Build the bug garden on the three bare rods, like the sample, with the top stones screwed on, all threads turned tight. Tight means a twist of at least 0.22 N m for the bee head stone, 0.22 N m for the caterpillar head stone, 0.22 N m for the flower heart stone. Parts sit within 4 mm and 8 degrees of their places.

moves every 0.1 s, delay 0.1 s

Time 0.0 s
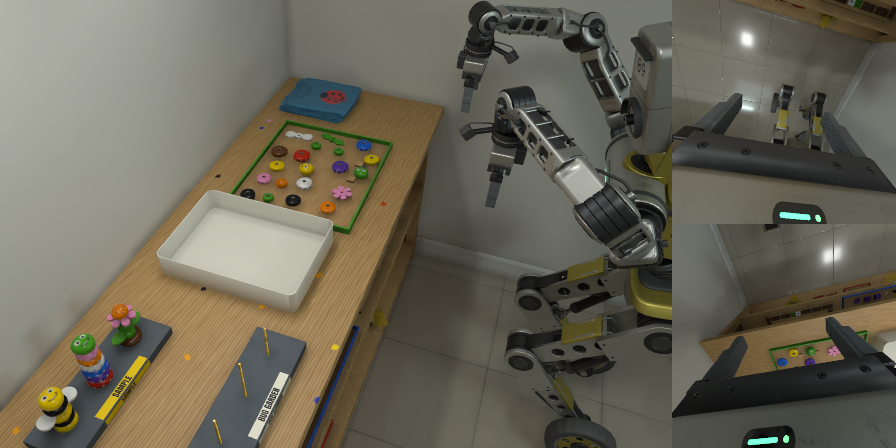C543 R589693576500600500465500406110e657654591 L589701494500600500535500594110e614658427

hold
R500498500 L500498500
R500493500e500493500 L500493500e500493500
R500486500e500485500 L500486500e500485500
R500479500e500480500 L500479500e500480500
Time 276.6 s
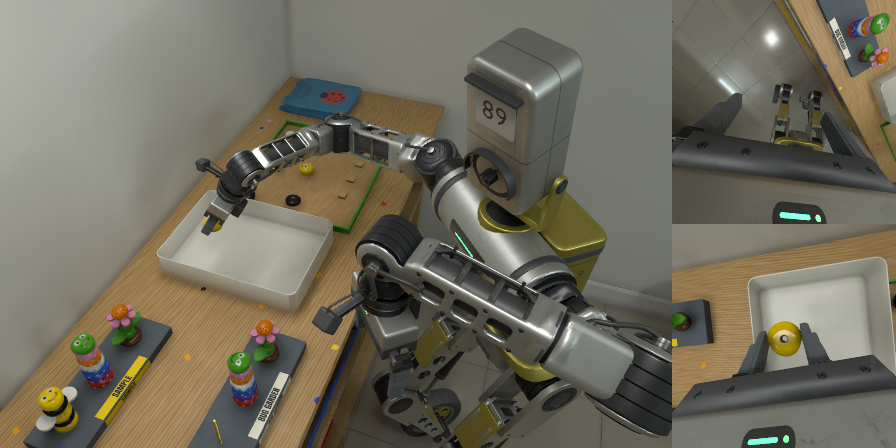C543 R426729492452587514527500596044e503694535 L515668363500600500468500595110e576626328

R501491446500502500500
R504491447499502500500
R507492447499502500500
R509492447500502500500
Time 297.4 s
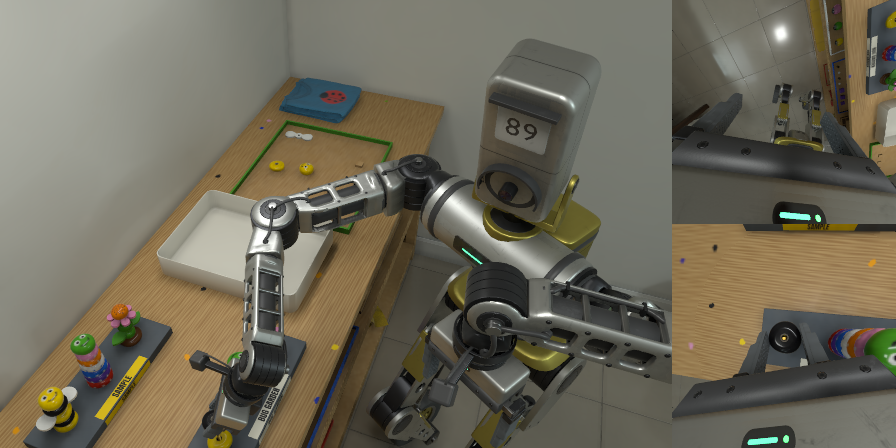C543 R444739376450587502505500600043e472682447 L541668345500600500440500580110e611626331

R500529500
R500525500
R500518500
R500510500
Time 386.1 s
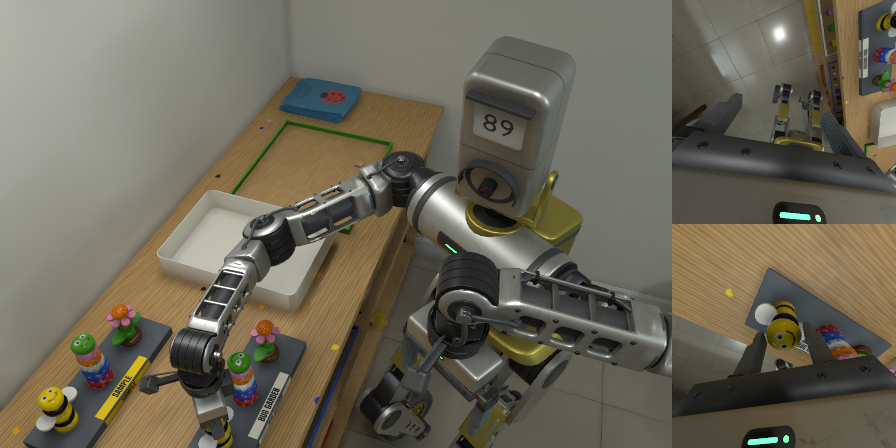C543 R446738376500600500454500589052e469691444 L534668348500600500440500580110e604627334

R500500500499446500500
R500500500500445500500
R500500500500445500500
R500500499500445500500
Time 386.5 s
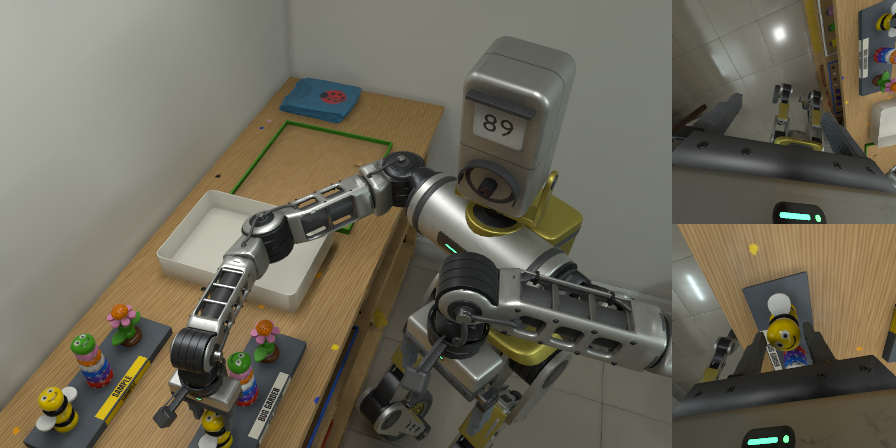C543 R446738376500600500403500526052e468689444 L534668349500600500440500580110e604627334

R500500500500446500500
R500500500500446500500
R500499500500445500500
R500499500500445500500
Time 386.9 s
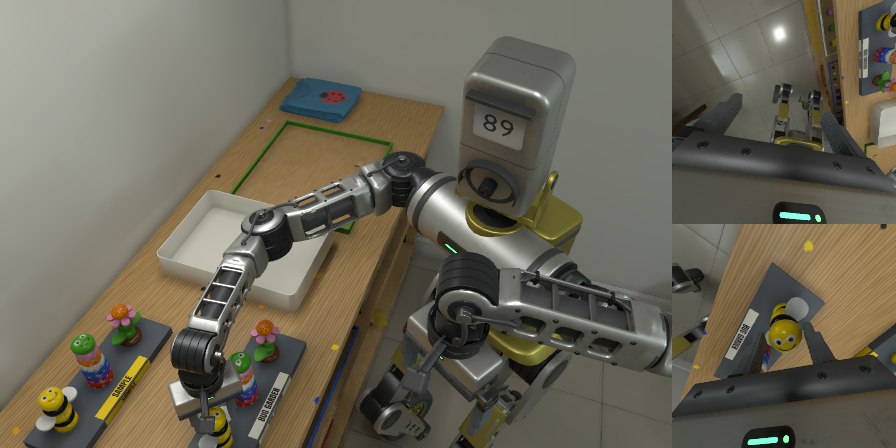C543 R446738376500600500415500447052e468688445 L534668348500600500440500580110e604627334

R500500500500446500500
R500501500500446500500
R500500500500445500500
R500500500500445500500
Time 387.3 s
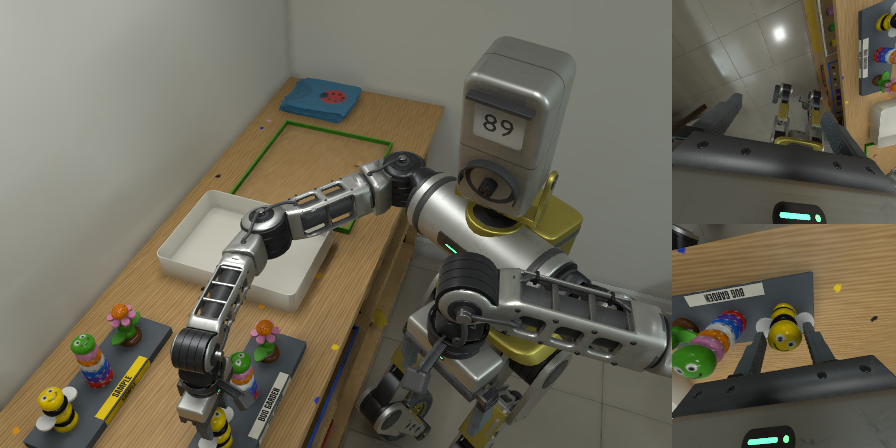C543 R446738376500600500482500402052e468686445 L534668348500600500440500580110e604627334

R500500500500445500500
R500500500500445500500
R500500500500449500500
R500500500500456500500
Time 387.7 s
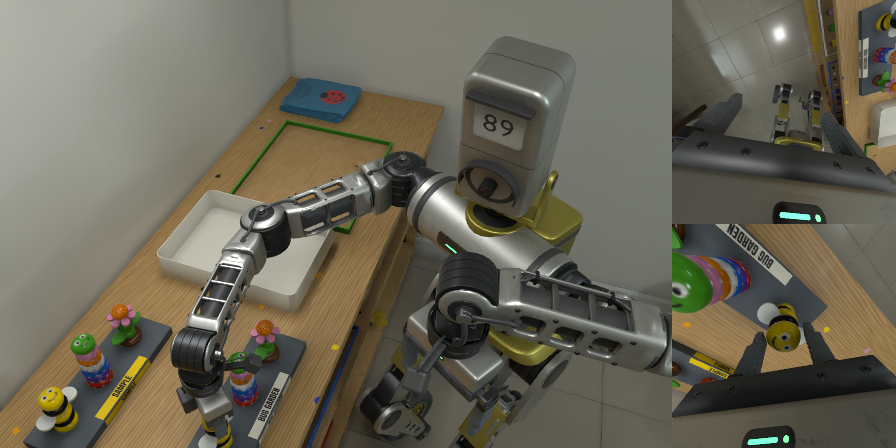C543 R446738376500600500560500420052e467685445 L534668348500600500440500580110e604627334

R500500500500469500500
R500500500500486500500
hold
hold
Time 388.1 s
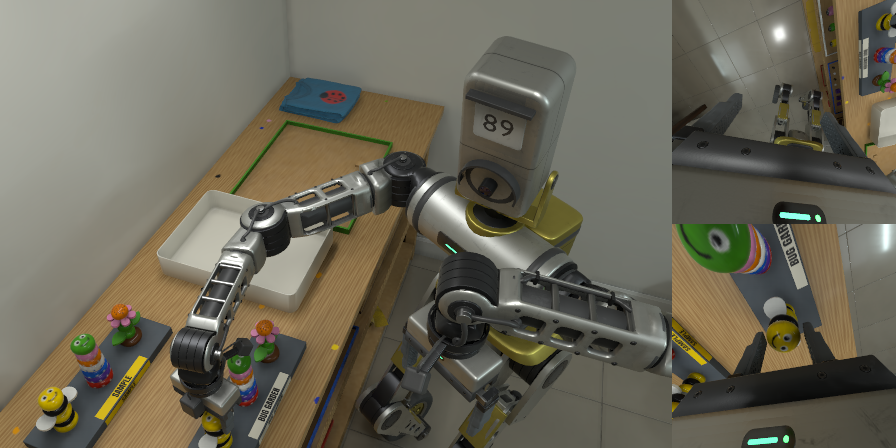C543 R446738376500600499585500447052e467685445 L534668348500600500440500580110e604627334

R500500500501500500492
hold
R500500500500500500500
R500500500499500500492
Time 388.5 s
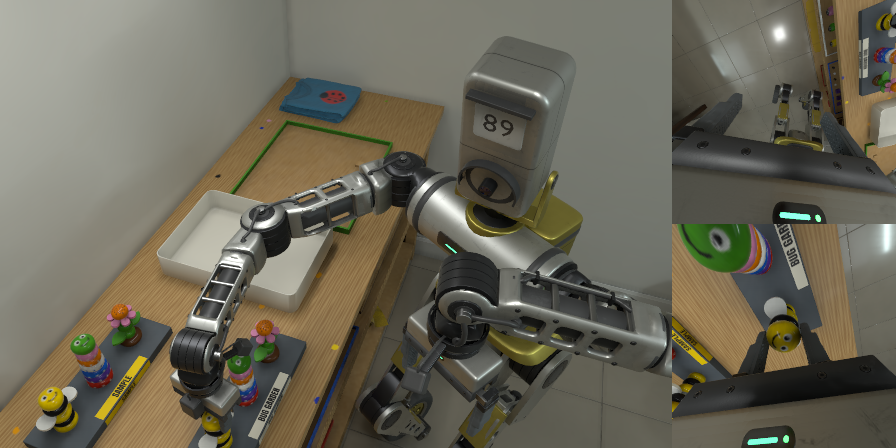C543 R446738376500600500585500447044e467685445 L534668348500600500440500580110e604627334

hold
hold
R500500500500508500500
R500500500500523500492e501505500
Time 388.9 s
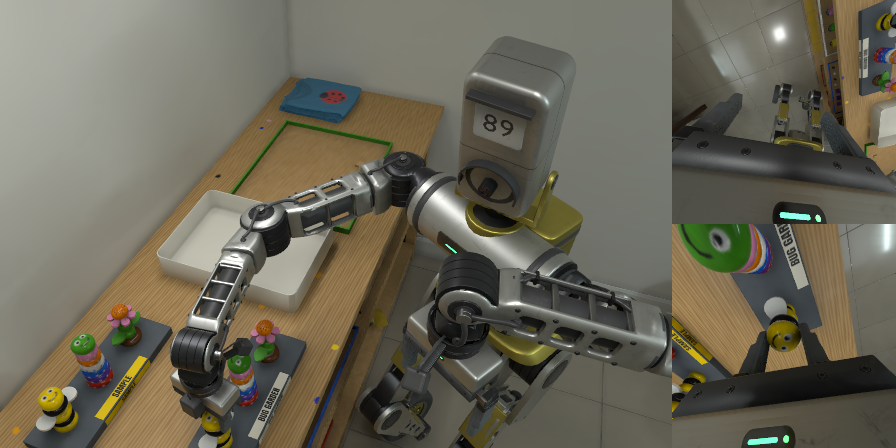C543 R446738376500600500584500446043e467685445 L534668348500600500440500580110e604627334

R500500500500537500500
R500500500500546500500
R500500500500551500500
R500500500500552500500
